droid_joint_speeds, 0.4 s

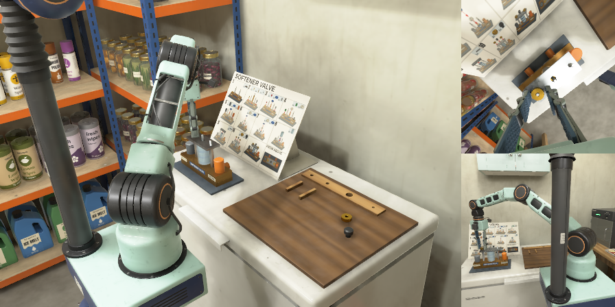R joints -40 53 23 54 -18 76 -95, 446 497 162, 0 0 -100, -44 -90 0, 37. Torso joints 379. Base. Camera -235 -722 784, 50 73 -46, 81 -59 -7

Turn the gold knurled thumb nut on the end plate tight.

[0.14, 0.06, 0.37, 0.00, -0.32, 0.06, -1.90, 0.73, 0.000, 0.000, 0.000, 0.000]
